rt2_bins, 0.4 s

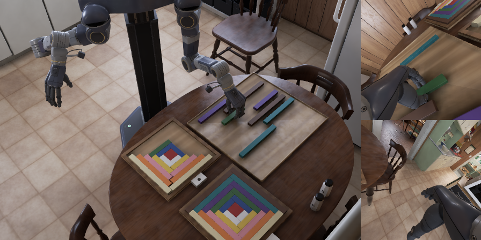R 332 -401 264, 0 0 -100, 88 -48 0, 96, tips 15 -12 123, 21 106 124, 4 106 125, -13 107 122, -28 104 102. L 422 342 27, 0 0 -100, -86 -52 0, 21, tips 15 -28 125, 24 -64 126, 6 -64 125, -10 -40 66, -21 -39 59. Base. Camera 1575 -97 1434, -64 10 -76, 21 98 -5

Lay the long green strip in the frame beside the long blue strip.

0 128 128 128 128 128 128 0 128 128 128 128 128 128 128 128 128 128 128 128 128 128 128 128 128 134 128 128 128 245 129 115 123 127 135 126 127 133 125 128 128 125 128 127 125 128 128 128
